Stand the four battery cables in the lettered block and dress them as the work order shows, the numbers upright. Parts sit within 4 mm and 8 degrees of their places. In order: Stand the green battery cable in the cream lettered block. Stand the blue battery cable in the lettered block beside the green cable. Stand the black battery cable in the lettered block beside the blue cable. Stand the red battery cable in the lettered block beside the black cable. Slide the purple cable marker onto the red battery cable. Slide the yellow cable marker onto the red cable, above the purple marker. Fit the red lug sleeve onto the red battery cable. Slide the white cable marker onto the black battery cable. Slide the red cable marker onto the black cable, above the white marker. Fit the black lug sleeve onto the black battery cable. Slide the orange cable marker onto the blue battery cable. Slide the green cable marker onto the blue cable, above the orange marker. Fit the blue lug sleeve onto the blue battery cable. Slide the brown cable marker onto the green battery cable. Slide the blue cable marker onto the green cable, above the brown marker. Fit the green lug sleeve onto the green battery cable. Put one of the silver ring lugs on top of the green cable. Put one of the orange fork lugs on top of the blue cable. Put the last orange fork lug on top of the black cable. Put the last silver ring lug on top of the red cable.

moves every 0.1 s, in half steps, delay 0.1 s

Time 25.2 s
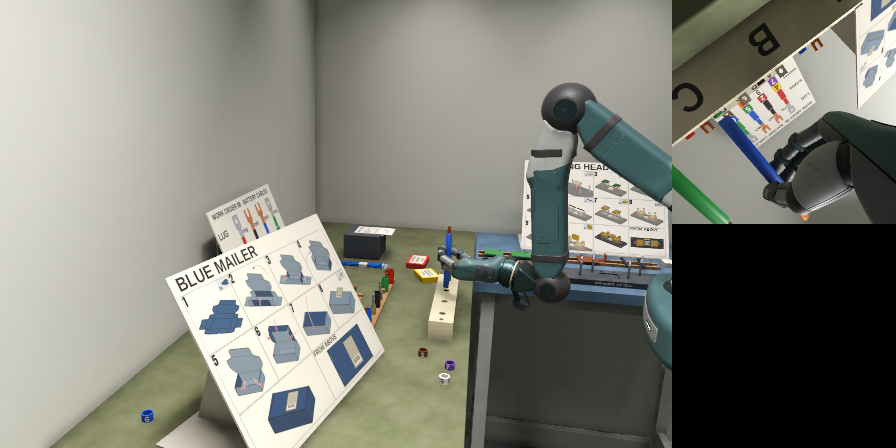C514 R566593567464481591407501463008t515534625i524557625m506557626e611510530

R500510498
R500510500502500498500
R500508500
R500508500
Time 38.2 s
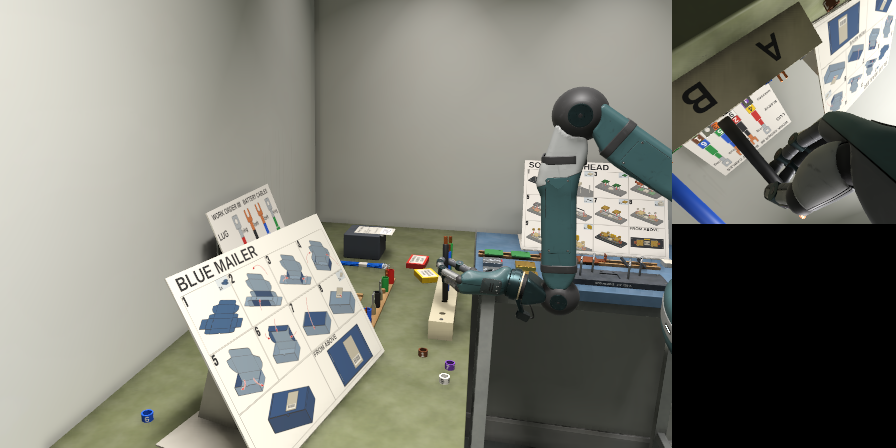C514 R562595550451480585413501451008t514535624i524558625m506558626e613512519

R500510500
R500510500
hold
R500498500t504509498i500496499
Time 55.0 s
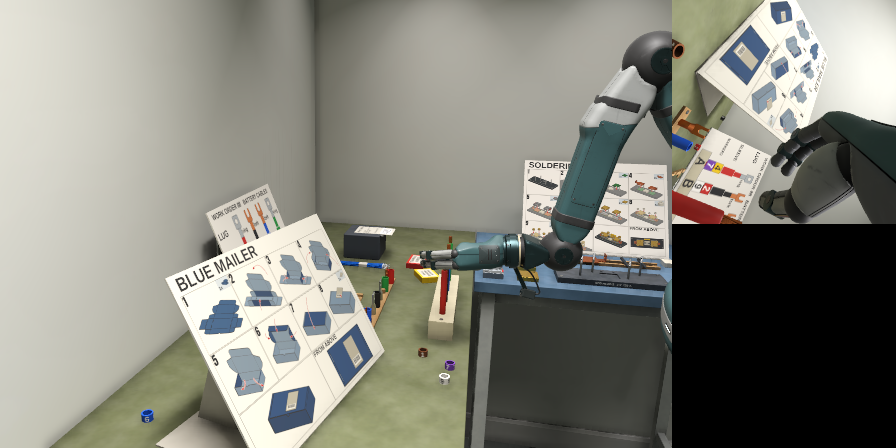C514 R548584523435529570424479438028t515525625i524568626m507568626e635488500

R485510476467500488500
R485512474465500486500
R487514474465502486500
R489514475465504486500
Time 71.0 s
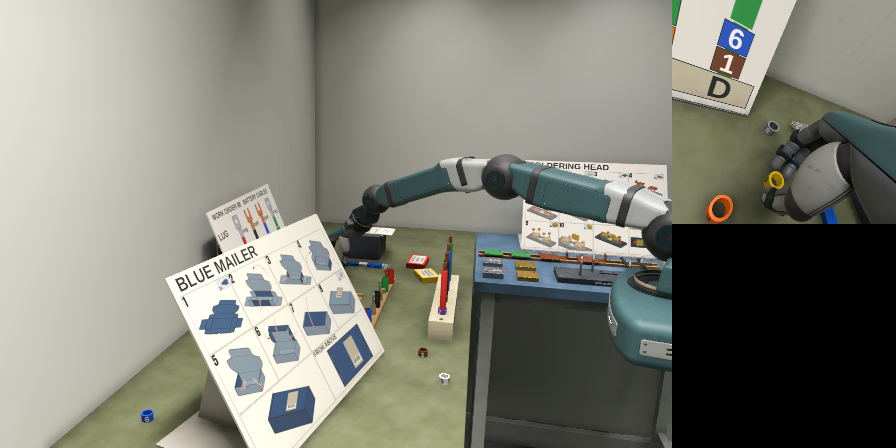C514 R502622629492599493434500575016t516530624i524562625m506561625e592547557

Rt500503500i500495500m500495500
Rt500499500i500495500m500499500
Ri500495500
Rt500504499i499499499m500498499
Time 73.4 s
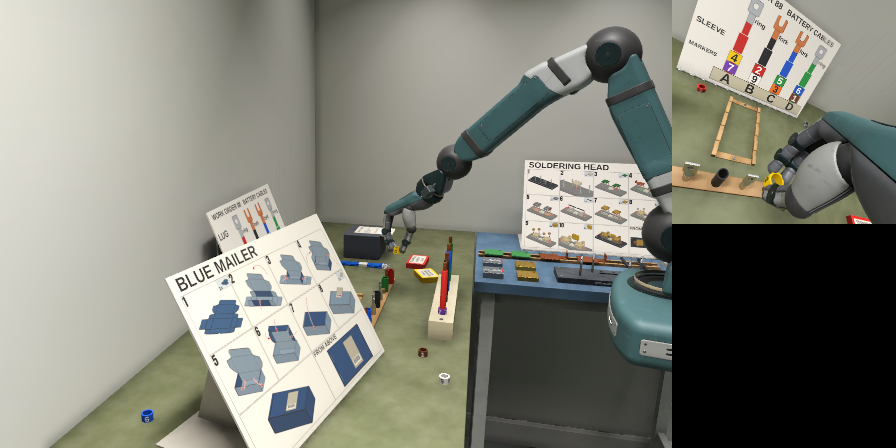C514 R540588565493599492422499563010t515532624i524558625m506557625e630483516

R549468407498488500500
R549470407498486500500
R547472409498484498500
R544476415498484498500
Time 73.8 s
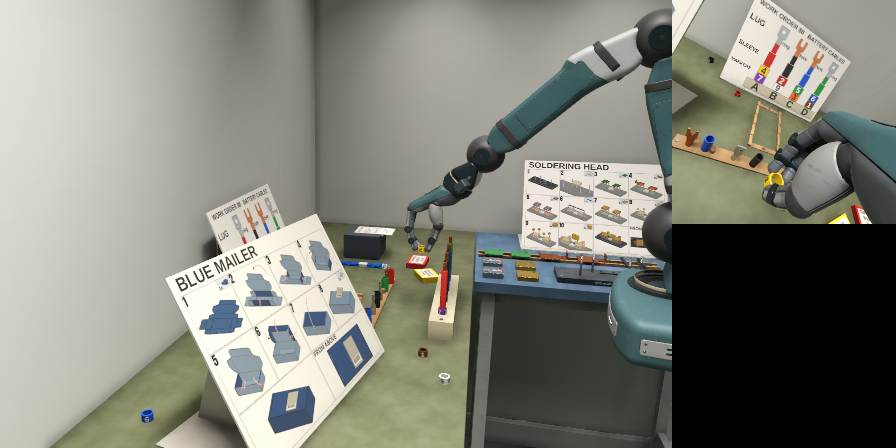C514 R552581544494599492416499554010t515532624i524558625m506557625e646478506

R532492435498488500500
R519510460
R504514480498496498500
R499506492
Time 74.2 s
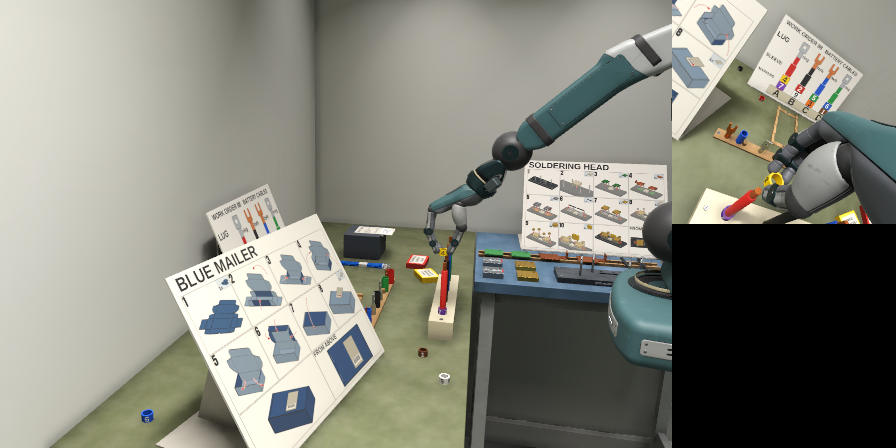C514 R557582535495599491413500549010t515532624i524558625m506557625e653477503

hold
hold
R500508498
R502516498
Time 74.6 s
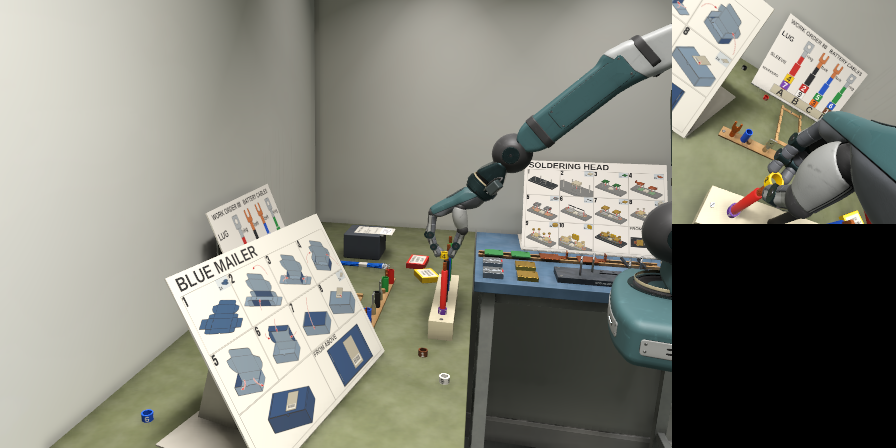C514 R557582534495599491413500549010t515532624i524558625m506557625e652477503

R502520498
R500520500
R498524500
R500532500
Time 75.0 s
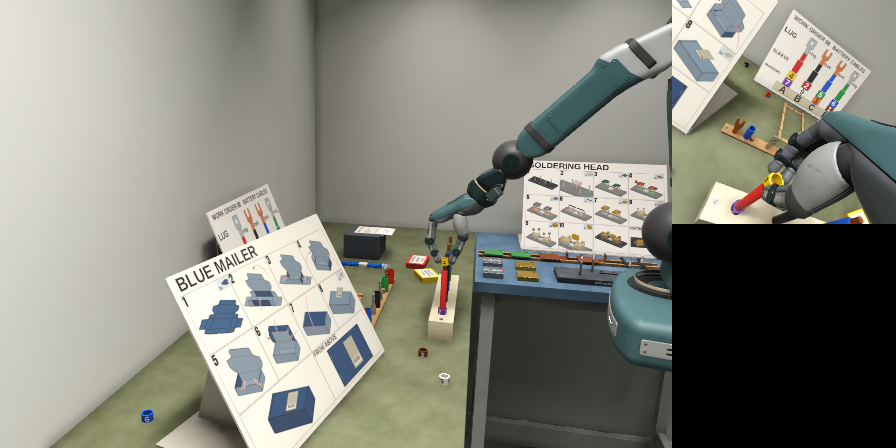C514 R557587534495599491413500549010t515532624i524558625m506557625e649478504

R500546500498500498500
R500560500
R498568502498502496500
R500570502t500508498i499496499m500497499
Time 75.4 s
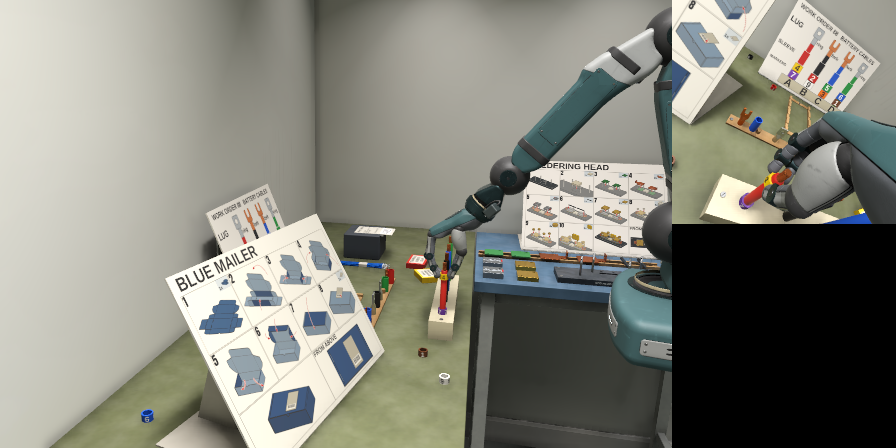C514 R557598534497599490413503549010t515532624i524558625m506557625e639479508

R500560500498500498500t500503500i500499500m500499500
R500546500t500499500i500501500m500501500
R500524500t500497500i500503500m500503500
R502508500500500500500t500495500i500505500m500505500
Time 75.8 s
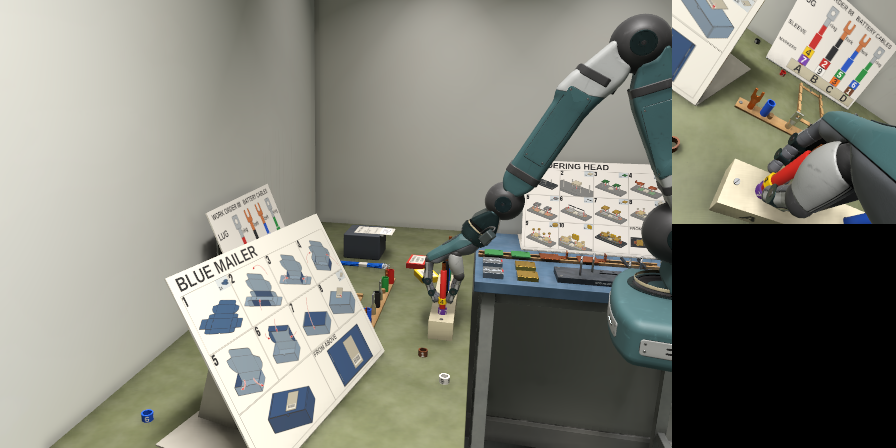C514 R557608534498599489413504549014t515530625i524559626m506559625e630482511

R502500500t500492500i500509500m500510500
Rt500495500
Rt500499500m500505500
hold
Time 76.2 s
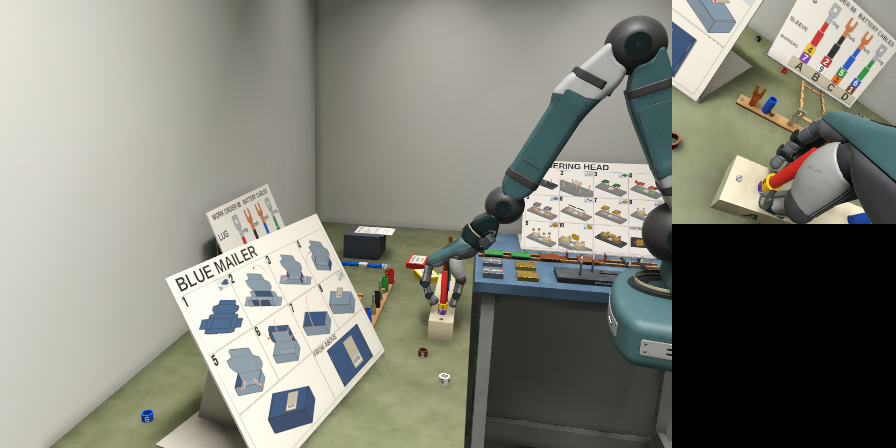C514 R557608534498599489413504549029t515524625i524568626m506568626e630482511

R500496500
R500480500
R500458500
R500428500
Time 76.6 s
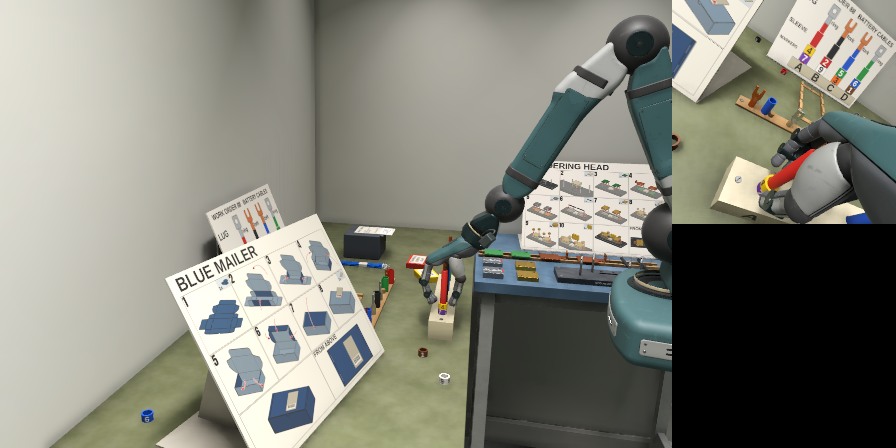C514 R557606534498599489413504549028t515525625i524568626m506568626e634480510

R500408500
R500396502
R499396508500502500500
R490412533500508500500
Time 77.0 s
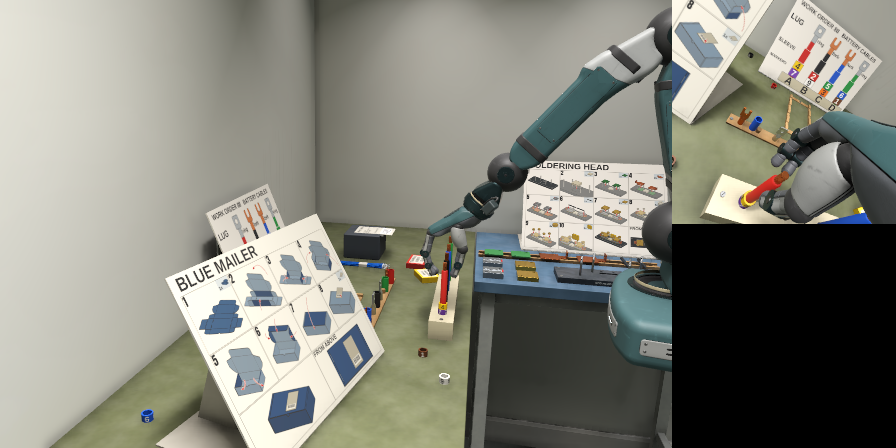C514 R557586535498599489413504550028t515525625i524568626m506568626e651478503

R482436562500514500500
R474476585500516500500
R473512595502518502500
R472538597502518502500
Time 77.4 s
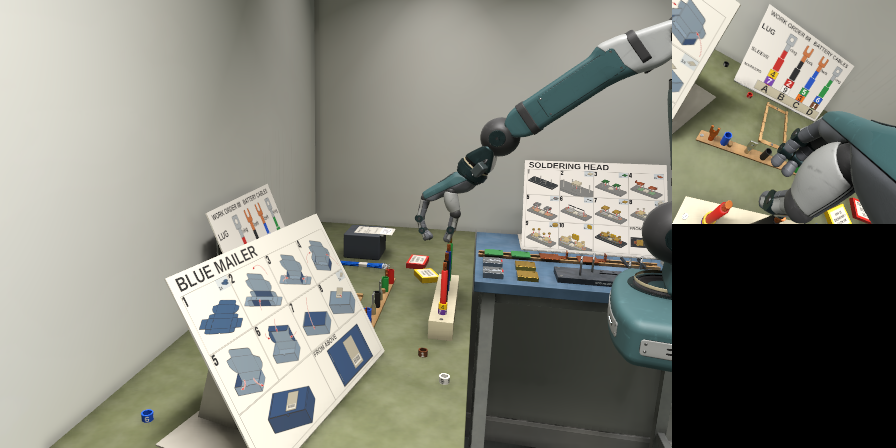C514 R553576548497599489418503558028t515525625i524568626m506568626e646478506

R474548598502516502500
R476554596502514500500
R477556594502514502500
R477558594502514502500
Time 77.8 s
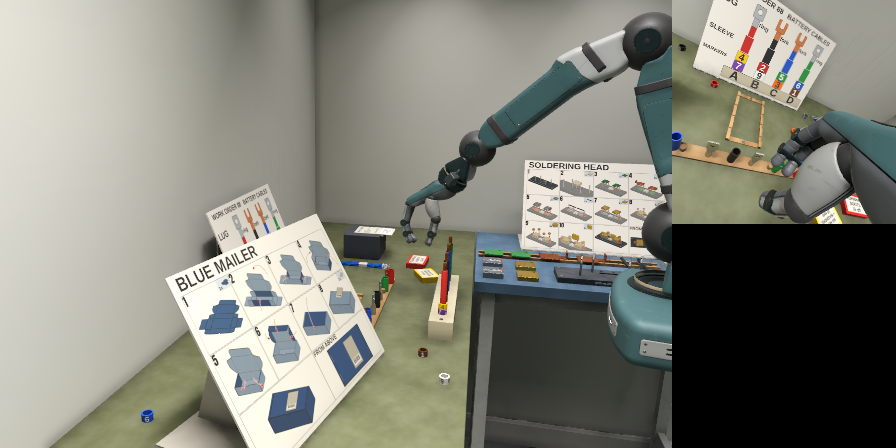C514 R547586567495599490425503567028t515525625i524568626m506568626e632482518

R477558594504512502500
R477558594504510502500
R477556592502510502500
R477556590502510502500
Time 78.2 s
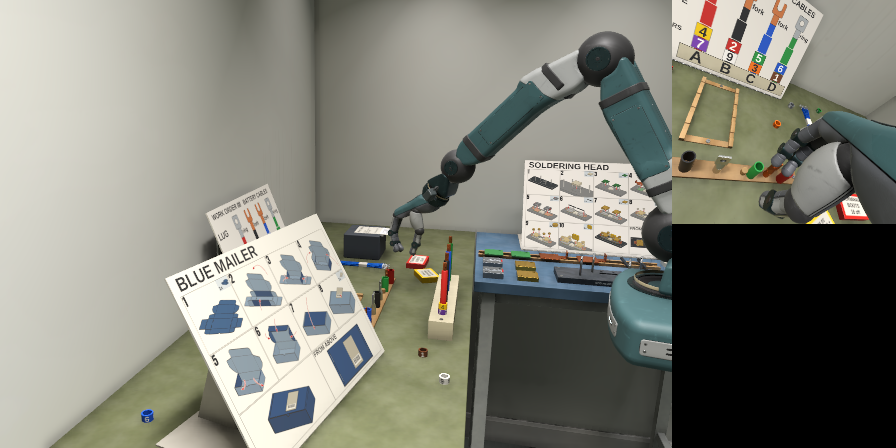C514 R541598588493599492432501573028t515525625i524568626m506568626e620491530

R478552584502510502500
R484542567502508502500
R489530545
R495516524
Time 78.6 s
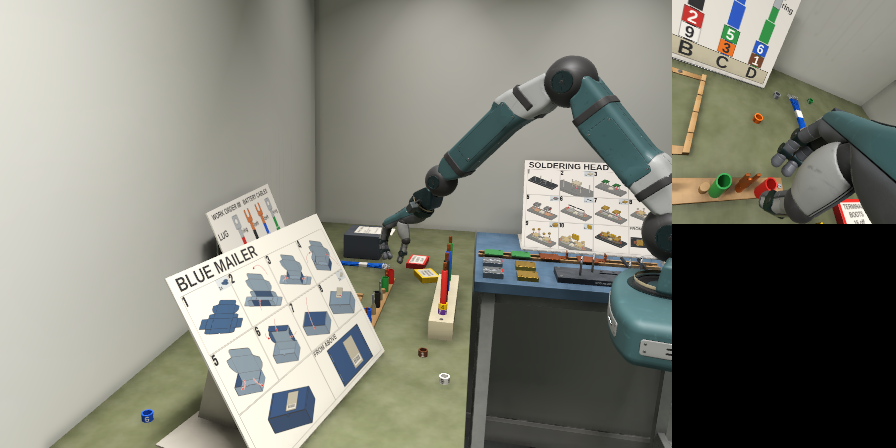C514 R537607602492599493436501577028t515525625i524568626m506568626e613499540

hold
R502500502
hold
R500502500
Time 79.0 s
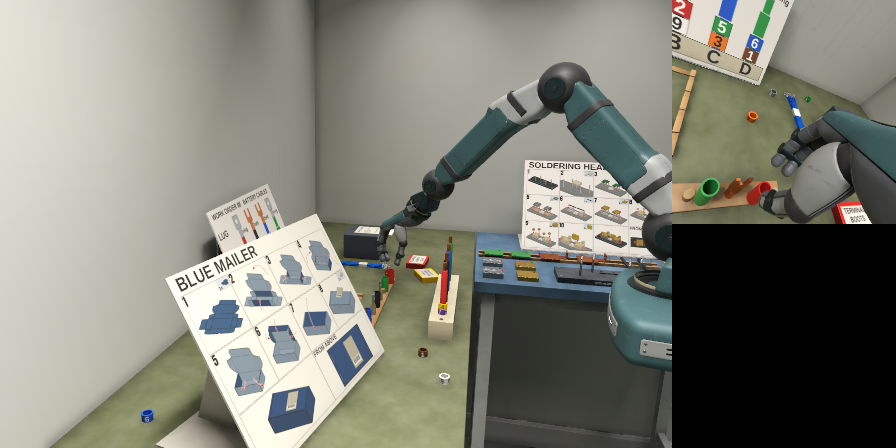C514 R537608603492599493436500577028t515525625i524568626m506568626e613500541

R500512500
R500526500
R502536500500500500500
R500540500t500507500i500494500m500495500
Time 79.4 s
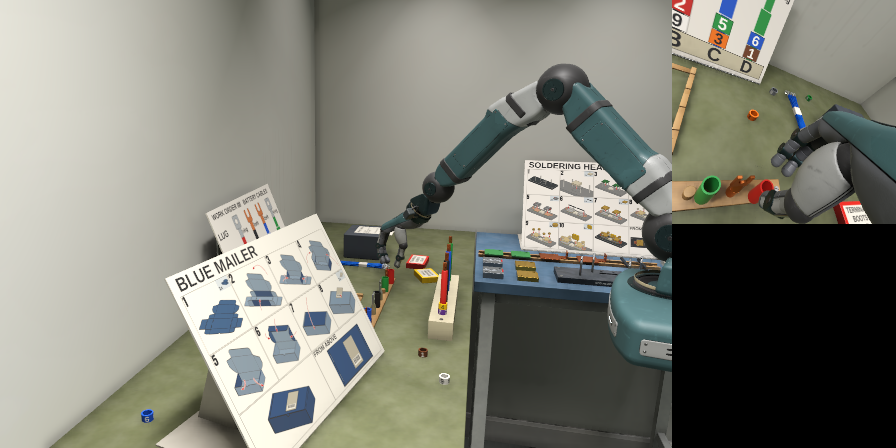C514 R537612603492599493436500577028t515525625i524568626m506568626e611502542

R500536500
R500528500i500494500m500494500
R500516500t500505500i500494500m500494500
Rt500505500i500494500m500494500
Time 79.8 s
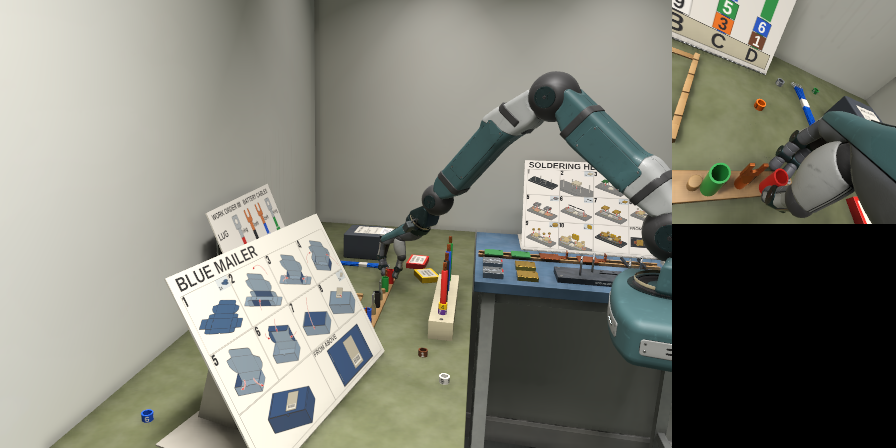C514 R537618603492599493436500577014t515532625i524561626m506562625e609505544

Rt500505500i500494500m500495500
Rt500502499i499498499m500499499
Rt500507498i499497499m500499499
Rt501511496i499496498m500497498
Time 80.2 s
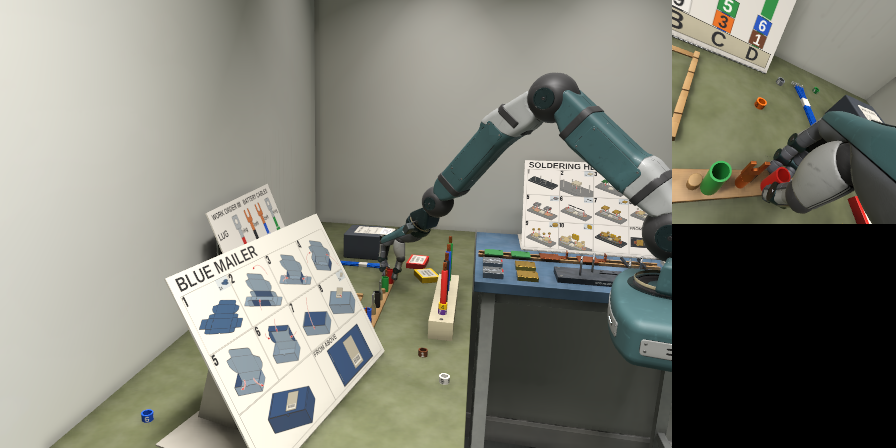C514 R537618603492599494436500577011t515533625i524559626m506559625e609505544

Rt501513496i499494498m500495498
hold
R500496500i499494498
R500478500
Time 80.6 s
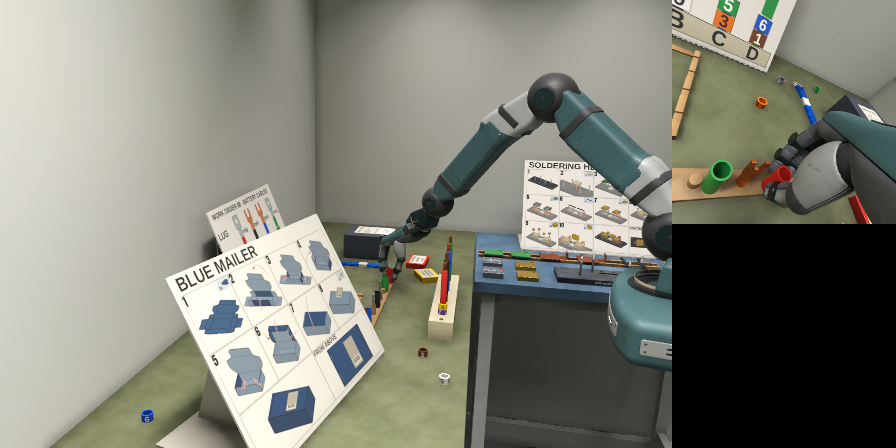C514 R537618603492599493436500577009t515535624i524558626m506559625e609505544

R500456500m500494498
R500426498
R500404498
R504394486
